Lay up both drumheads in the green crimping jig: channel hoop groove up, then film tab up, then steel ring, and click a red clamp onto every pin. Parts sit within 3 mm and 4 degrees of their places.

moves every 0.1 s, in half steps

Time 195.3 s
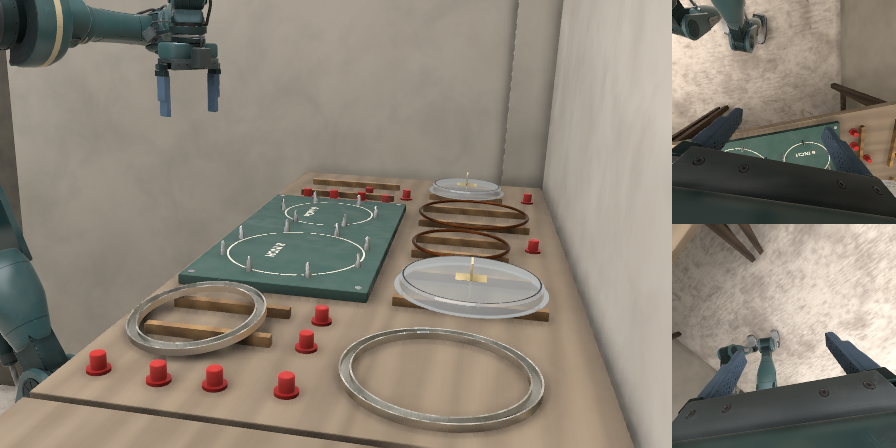C517 R353545429500600500441500419110e280505422 L431550589500600500558500581110e403514656

hold
R500504500 L500504500
R500516500e500516500 L500516500e500516500
R500532500e500534500 L500532500e500534500
R500546500e500544500 L500546500e500544500
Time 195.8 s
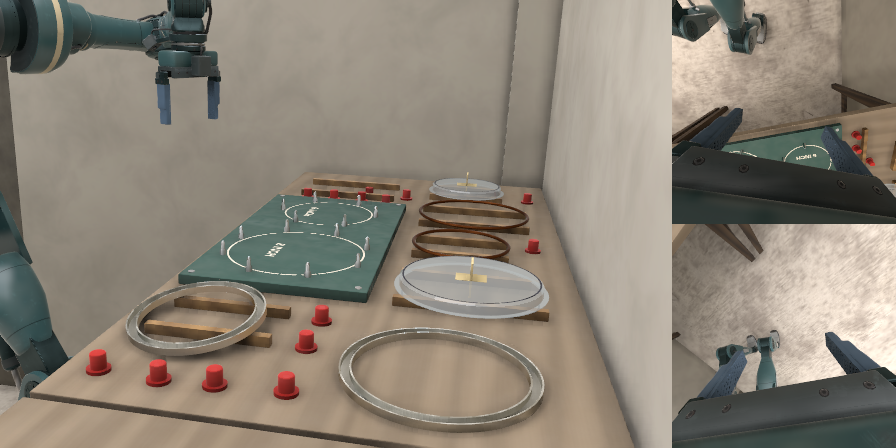C517 R353549429500600500441500419110e280508422 L431555589500600500558500581110e403517656

R500556500e498546500 L500556500e498546501
R500550500e498546500 L500552500e498546501
R500542500e500542500 L500542500e500540500
R500540500e500540500 L500538500e500540500
R500542500e500542500 L500540500e500542500
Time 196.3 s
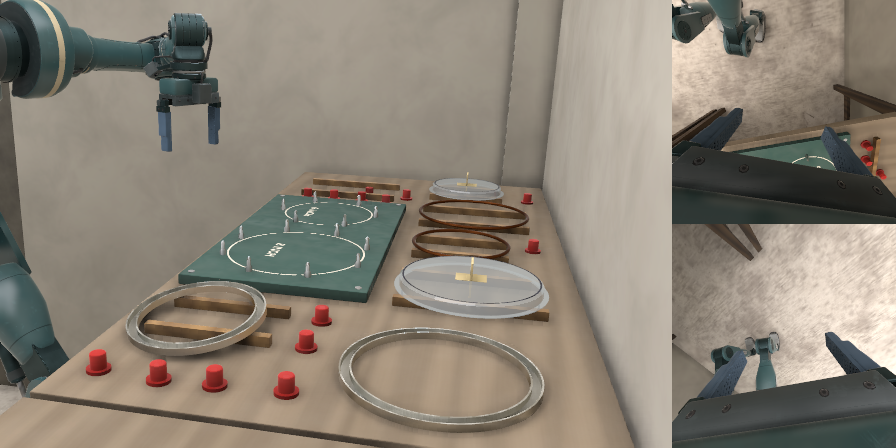C517 R353561429500600500441500419110e280520422 L431566589500600500558500581110e403528656

R500538500e500540500 L500538500e500540500
R500536500e500538500 L500536500e500538500
R500532500e500536500 L500532500e502538499
R500520500e502530500 L500520500e502530499
hold
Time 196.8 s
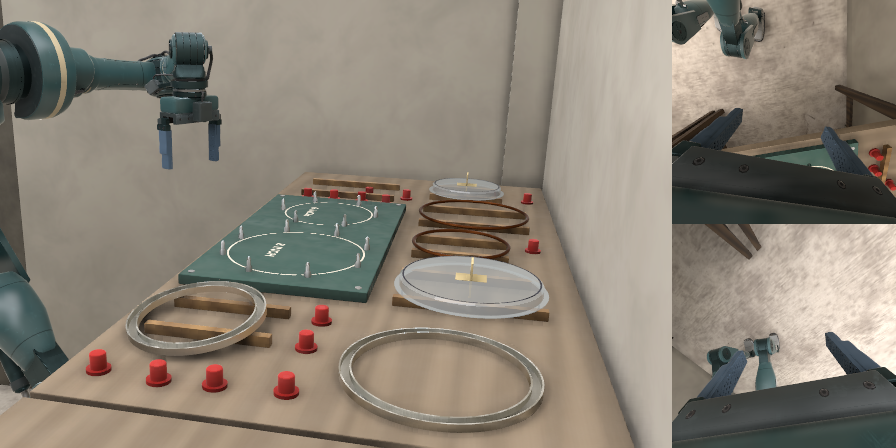C517 R353569429500600500441500419110e280529422 L431575589500600499558500581110e403538656

hold
hold
hold
hold
B502501502
B508505507
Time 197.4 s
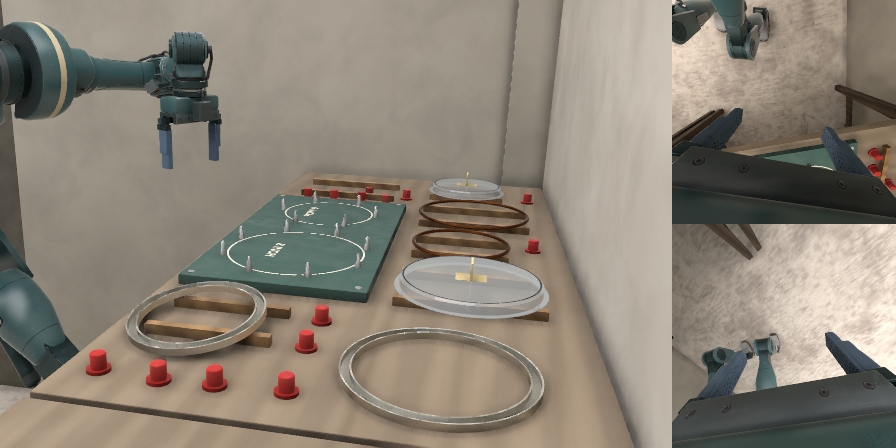C517 R353569429500600500441500419110e280530422 L431574589500600500558500581110e403538656

B517512516
B526519525
B534524532
B540529538
B545533544
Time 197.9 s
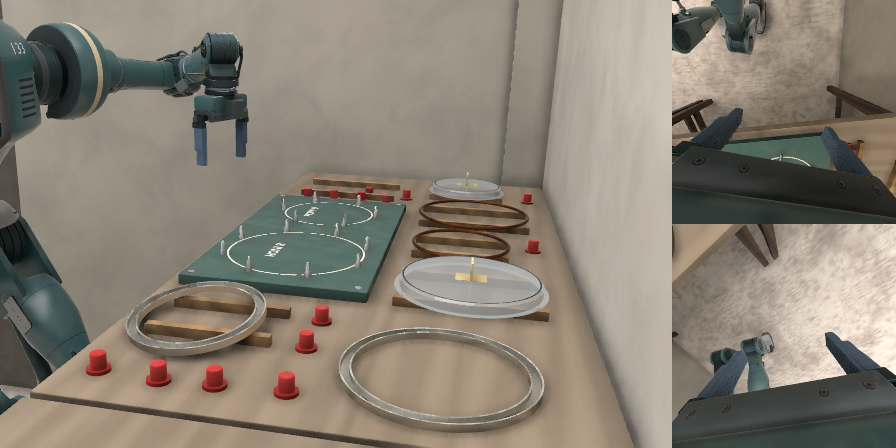C517 R386569434500600501451500413110e310530419 L447574602500600500549500587110e411538664

B549537548
B552539550
B553539551
B552539551
B549537549
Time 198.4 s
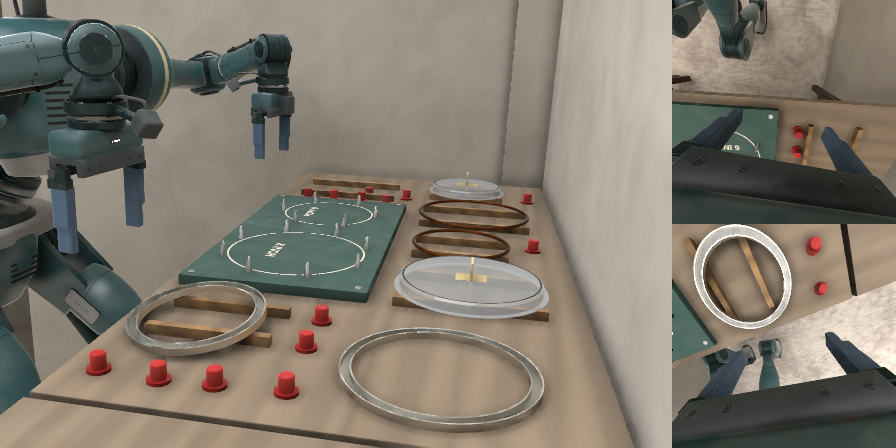C517 R441569451499600500468500405110e368530422 L469575627500600500532500595110e422538681

B546534545
B541530540
B535525533
B527520526
B519514518
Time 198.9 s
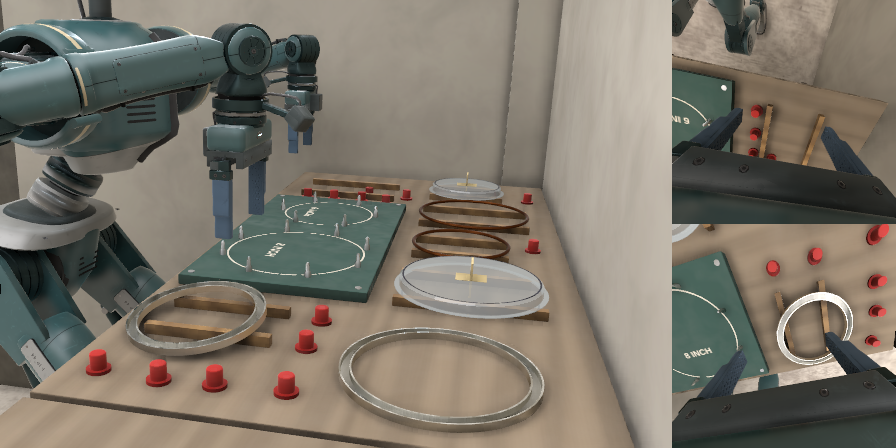C517 R476569468499600500480500402110e410530431 L482575647500600499520501598110e428538696

B511507510
hold
hold
hold
hold
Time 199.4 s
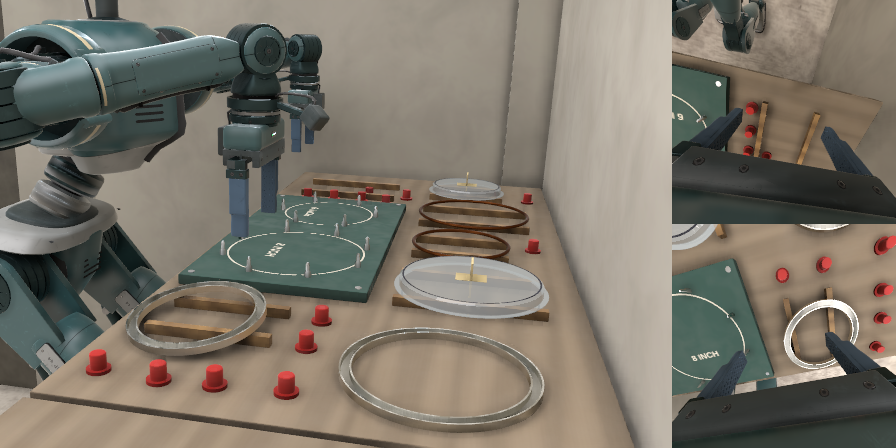C517 R478569469500600500481500402110e415530433 L483575648500600500519500598110e429538697

hold
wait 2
L502500500
L510502502499500496500
L519502505498502491500
L529504507499502487500
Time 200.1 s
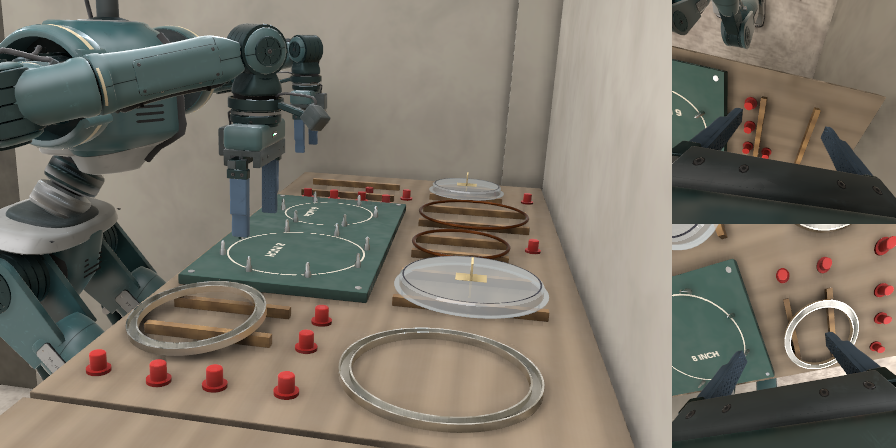C517 R478569470500600500481500402110e415530433 L486575649504600499520500598110e429539698

L539504507498504483500
L549504511497506479500e494514499
L560504516498506475500e496520499
L569504520501508471500e499522498
L577502524503510468500e499524498
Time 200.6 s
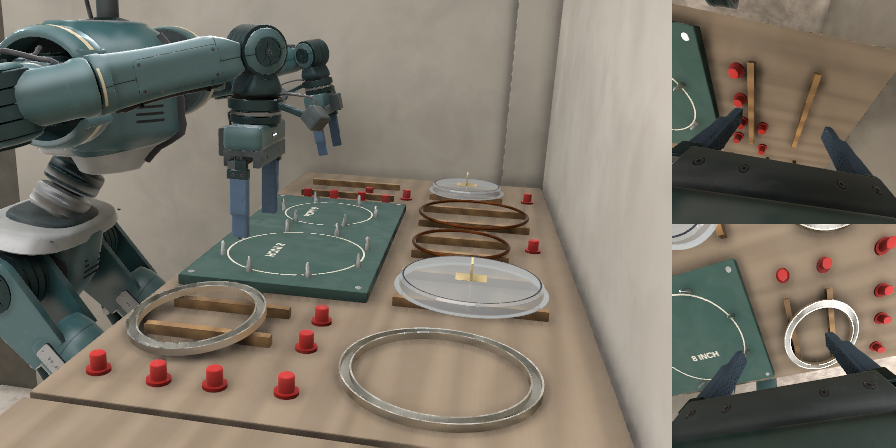C517 R478569470500600500481500402110e415530433 L499576652522597497524498597110e428542697

L583496530505512462500e497520497
L590496536510514459500e497526497
L595492541514516456500e501528494
L599486542521520456500e504536493
L599484544527522453500e506536491
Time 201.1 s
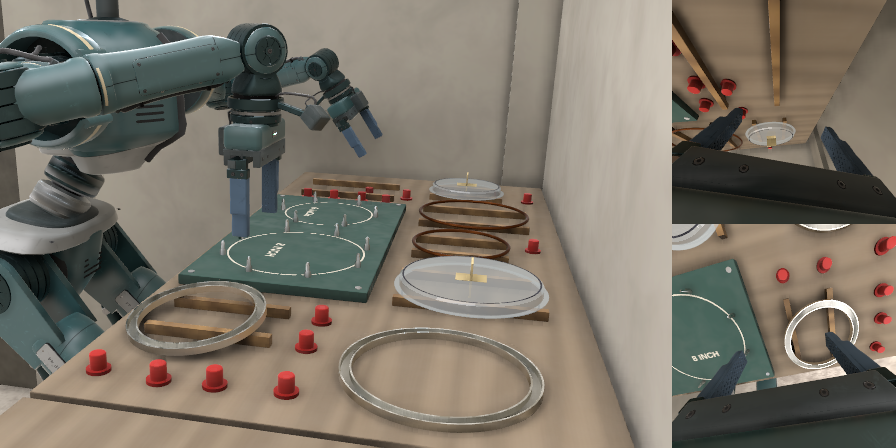C517 R479569470500600500481500402110e415530433 L525574662559581501534474590110e429548696

L601478542534524452500e509538490
L600474540538524451500e513540487
L597468531544526451500e518538486
L594468520548528452500e523540483
L591464505552528453500e530542478
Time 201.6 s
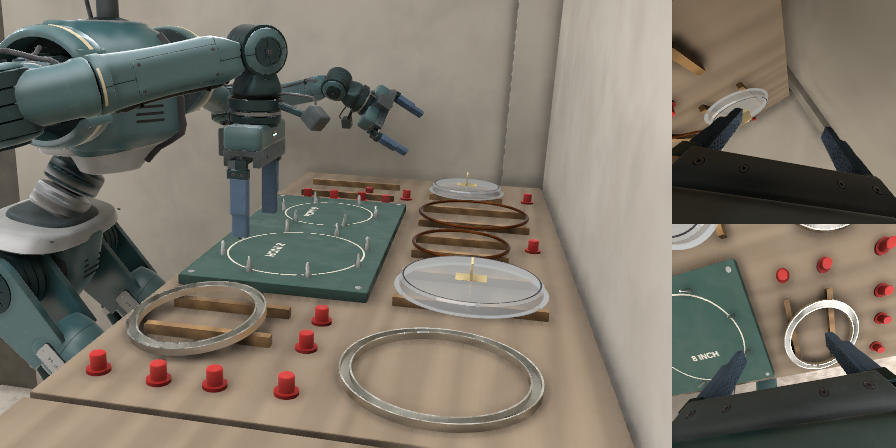C517 R478569470500600500481500402110e415530433 L548567670586551508533434568110e433557693

L589462488554530453500e537538476
L583460468556532454500e541534475
L578462446556534454500e546530472
L572464422558536454500e550524469
L563466400560540454500e555518468
